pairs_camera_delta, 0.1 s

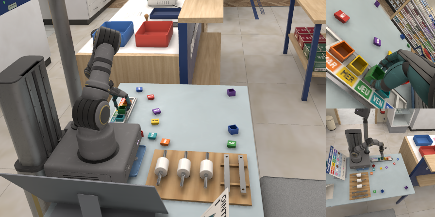R -189 -3 1563, 5 86 51, 99 4 -16, 29, tips 12 19 104, 18 60 105, 3 60 105. Base. Camera 1682, -5 -86 -51

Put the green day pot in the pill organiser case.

position x=+0 y=+7 z=+4 grip=-14 thumb thumb_x=+1 thumb_y=+15 thumb_z=-4 index index_x=-1 index_y=-10 index_z=-2 middle middle_x=+0 middle_y=-6 middle_z=-2 | base forward=+0 left=+0 turn_left=+0.0
